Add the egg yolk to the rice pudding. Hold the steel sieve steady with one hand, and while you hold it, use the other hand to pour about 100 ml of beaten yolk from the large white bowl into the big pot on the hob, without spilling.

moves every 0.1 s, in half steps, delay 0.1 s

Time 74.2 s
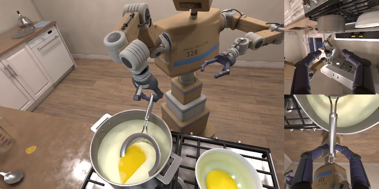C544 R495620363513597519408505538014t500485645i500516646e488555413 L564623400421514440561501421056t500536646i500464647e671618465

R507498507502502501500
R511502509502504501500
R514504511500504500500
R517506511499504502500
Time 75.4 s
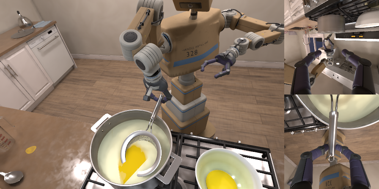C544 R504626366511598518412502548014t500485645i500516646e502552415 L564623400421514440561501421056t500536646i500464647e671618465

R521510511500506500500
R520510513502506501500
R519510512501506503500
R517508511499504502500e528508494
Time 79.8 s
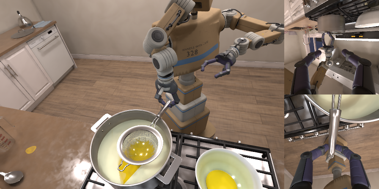C544 R511637370503600504415500552013t500486645i500516646e530555420 L564623400421514440561501421056t500536646i500464647e671618465

R494498501500494500500
R493500500503492499500
R491500499503490499500
R491500499500490500500
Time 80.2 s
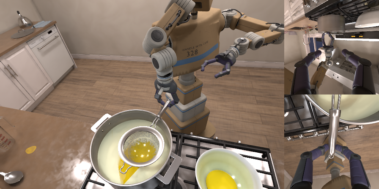C544 R510637370502600504412500548013t500486645i500516646e529555420 L564623401421514440561501421056t500536646i500464647e671618465

R491498499500490500500
R491498499500488500500
R489498498500490500500
R491498499500492500500
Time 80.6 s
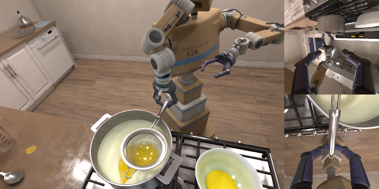C544 R508637369502600504409500541013t500486645i500516646e529555419 L564623401421514440561501421056t500536646i500464647e671618465

R491500499500492500500
R493500500501494498500
R496500500501496498500
R497500501500498500500
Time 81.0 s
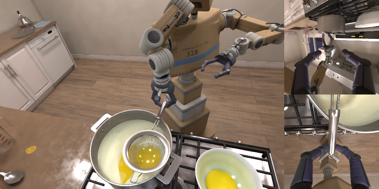C544 R507637369502600504407500536013t500486645i500516646e528556418 L564623400421514440561501421056t500536646i500464647e671618465

hold
hold
R497500501
R495498497
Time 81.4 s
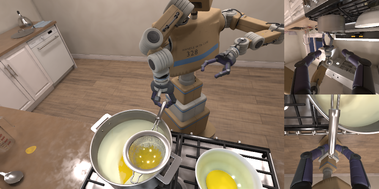C544 R507637368502600504406500535013t500486645i500516646e528556418 L564623400421514440561501421056t500536646i500464647e671618465

R493498493
R490498489
R490498489
R490496489500498500500
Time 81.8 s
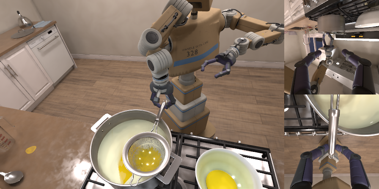C544 R506637367502600504406500535013t500486645i500516646e526556416 L564623401421514440561501421056t500536646i500464647e671618465

R491494492
R491494496500498500500
R488494500
R486494500502496501500
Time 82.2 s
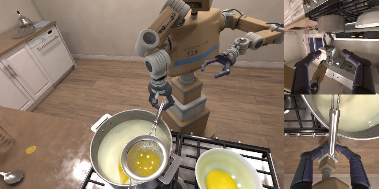C544 R504636364502600504406500533013t500486645i500516646e524556415 L564623400421514440561501421056t500536646i500464647e671618465

R485494502500494500500
R483496504500494500500
R481496504500494500500
R482496503500494500500
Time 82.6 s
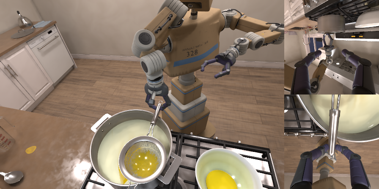C544 R500635364502600505405500530013t500486645i500516646e522556414 L564623400421514440561501421056t500536646i500464647e671618465

R482498503500494500500
R483498504
R486498503500496500500
R488498504500496500500
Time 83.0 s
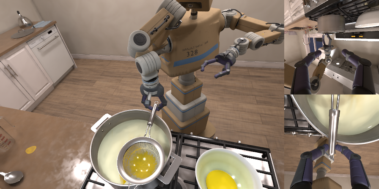C544 R496635364502600505404500526013t500486645i500516646e520556412 L564623400421514440561501421056t500536646i500464647e671618465

R493498503
R498500503
hold
hold
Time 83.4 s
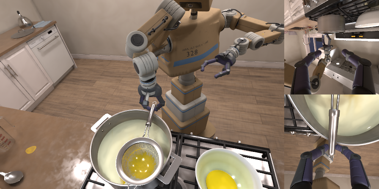C544 R494636364502600505403501524013t500486645i500516646e519556412 L564623400421514440561501421056t500536646i500464647e671618465

Rt500515494i500475488
Rt500499500i500499500
Rt500498500i500502500
Rt500496500i500504500
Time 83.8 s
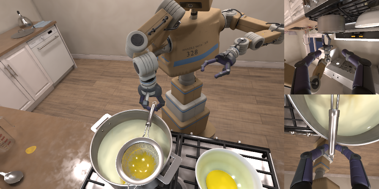C544 R494636364502600505403501524015t500484645i500516646e519556412 L564623400421514440561501421056t500536646i500464647e671618465

Rt500490500i500510500
Rt500476500i500523500
Rt500481500i500519500
Rt500489500i500512500
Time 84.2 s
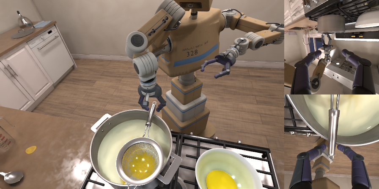C544 R494636364502600505403500525037t500472646i500527647e519557412 L564623400421514440561501421056t500536646i500464647e671618465

Ri500503500
R501496503
hold
hold
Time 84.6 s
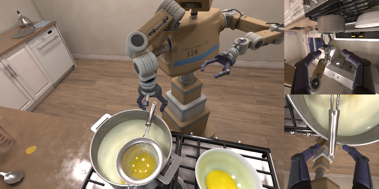C544 R494636364502600505403500525060t500461646i500538647e519557412 L564623400421514440561501421056t500536646i500464647e671618465

R500490504
R500480504
R501464503499498502500
R501450506
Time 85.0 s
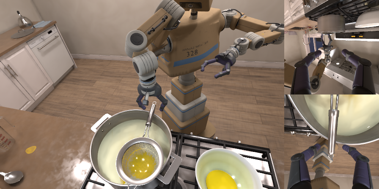C544 R494634364502600505403500524060t500461646i500538647e518556412 L564623400421514440561501421056t500536646i500464647e671618465

R505436515500500500500
R508426522
R509418530
R509414534
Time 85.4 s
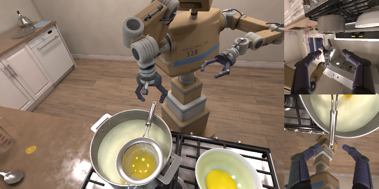C544 R495621366501600504403500524060t500461646i500538647e513551418 L564623400421514440561501421056t500536646i500464647e671618465

R508422536
R508434531
R507452523
R504468517
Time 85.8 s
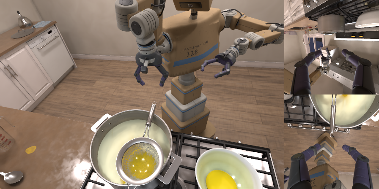C544 R497605372501600504403500524060t500461646i500538647e503544428 L564623400421514440561501421056t500536646i500464647e671618465

R502486511
R503494507
hold
hold
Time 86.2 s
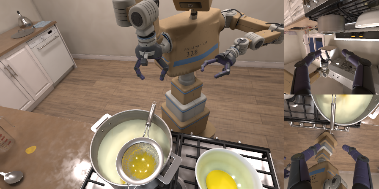C544 R497601374501600505403500524060t500461646i500538647e499543431 L564623400421514440561501421056t500536646i500464647e671618465

hold
hold
R501498503
R501500503
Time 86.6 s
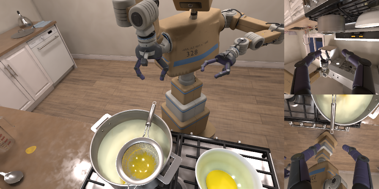C544 R497601374501600505403500524060t500461646i500538647e498544431 L564623400421514440561501421056t500536646i500464647e671618465

hold
R502498504
hold
hold
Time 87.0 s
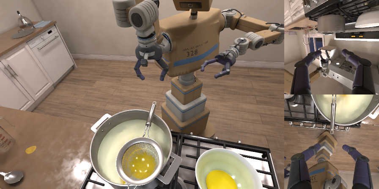C544 R497601374501600505403500524060t500461646i500538647e499544430 L564623400421514440561501421056t500536646i500464647e671618465

hold
hold
hold
hold
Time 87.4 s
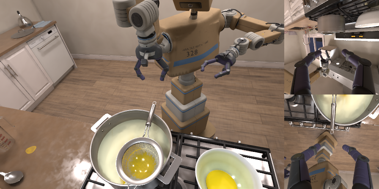C544 R497601374501600505403500524060t500461646i500538647e499544430 L564623400421514440561501421056t500536646i500464647e671618465

hold
hold
hold
hold
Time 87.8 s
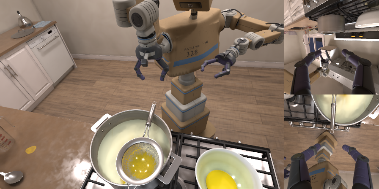C544 R497601374501600505403500524060t500461646i500538647e499544430 L564623400421514440561501421056t500536646i500464647e671618465

hold
hold
hold
hold
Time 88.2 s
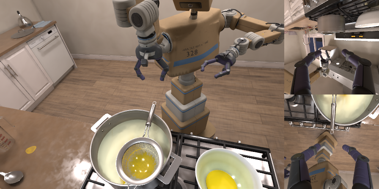C544 R497601374501600505403500524060t500461646i500538647e499544430 L564623400421514440561501421056t500536646i500464647e671618465

done
